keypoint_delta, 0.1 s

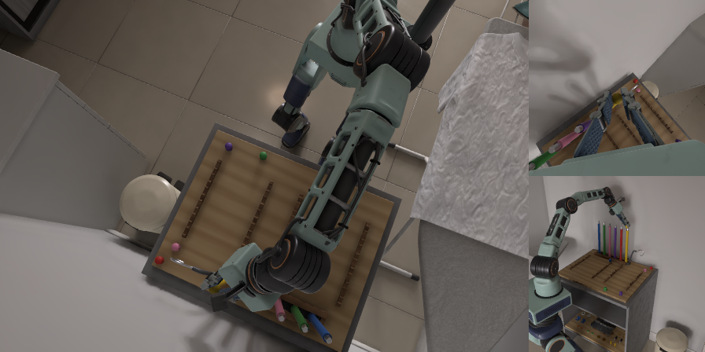R -105 751 -60, -54 82 -19, -63 -24 73, 21. Base. Camera 1100, -1 97 22, 100 1 0

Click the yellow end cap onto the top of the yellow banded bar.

R496502501489495515515505484 B500500500
